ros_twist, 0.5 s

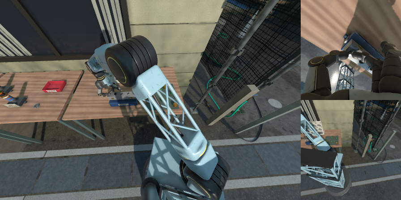R 453 689 954, -1 0 -100, 80 -59 -1, 8, tips 0 -19 159, 30 95 176, 0 13 162, -30 95 176. Base. Camera 10 221 1626, 56 13 -82, 23 -97 0

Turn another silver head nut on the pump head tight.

twist: {linear: {x: 0.001, y: 0.001, z: 0.000}, angular: {x: 0.00, y: -0.01, z: 0.51}}
gripper: {position: 0.018}
thumb: {thumb_x: 0.000, thumb_y: -0.020, thumb_z: 0.003}
index: {index_x: 0.000, index_y: 0.010, index_z: -0.005}
middle: {middle_x: 0.000, middle_y: 0.026, middle_z: 0.006}
ring: {ring_x: 0.000, ring_y: 0.010, ring_z: -0.005}
cmd_vel: {linear: {x: 0.000, y: 0.000}, angular: {z: 0.000}}
